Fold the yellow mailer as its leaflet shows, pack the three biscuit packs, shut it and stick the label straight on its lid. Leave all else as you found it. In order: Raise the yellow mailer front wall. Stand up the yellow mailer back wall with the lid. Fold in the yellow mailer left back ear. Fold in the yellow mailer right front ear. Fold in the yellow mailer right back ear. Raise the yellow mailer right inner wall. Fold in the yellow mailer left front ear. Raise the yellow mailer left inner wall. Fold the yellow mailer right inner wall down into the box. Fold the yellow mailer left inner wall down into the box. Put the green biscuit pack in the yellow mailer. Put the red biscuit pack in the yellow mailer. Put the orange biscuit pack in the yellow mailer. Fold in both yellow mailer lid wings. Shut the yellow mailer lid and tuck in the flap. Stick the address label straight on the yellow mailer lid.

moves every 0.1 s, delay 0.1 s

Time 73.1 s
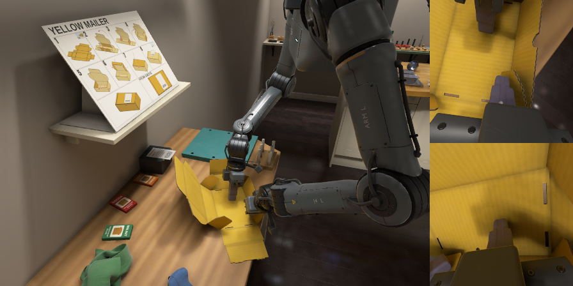C530 R517686455490597479483519597000e571593529 L532678430482583554598510517000e578577339

L515486474
L518490478
L517492477500498500514
L507495478498488495500
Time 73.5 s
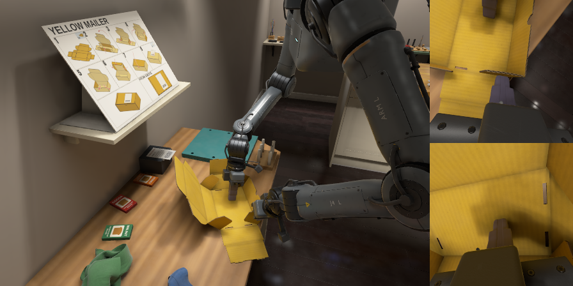C530 R517686455490597480483519597000e571592529 L537671417482583553598510517000e580566327

L498499479496477490529
L493501479496472489500
L493501479496472488529
L492502480496472488500
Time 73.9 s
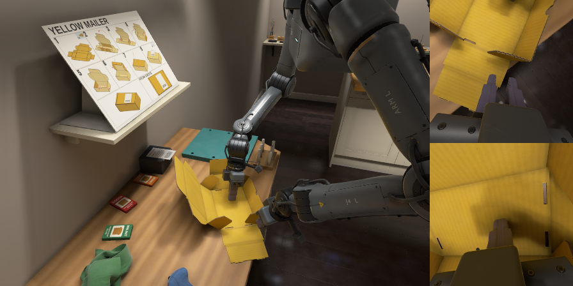C530 R517686455490597480483519597000e571592529 L538670408478587544590500545026e585562325

L491504481495472488506
L491505482495472488500
L489507482496472489505
L489509483496472488500
